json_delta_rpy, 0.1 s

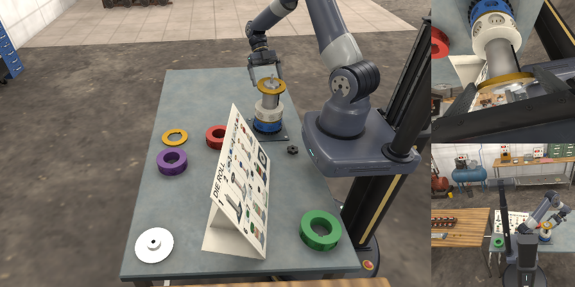R 266 -281 230, -18 67 -72, -97 -26 0, 107. Base. Camera 495 778 815, 0 -76 -65, -100 3 -4

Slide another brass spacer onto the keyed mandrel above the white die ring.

{"arm": {"rotation": {"roll": 0.3, "pitch": 0.0, "yaw": 0.2}, "grip": 0.90}}
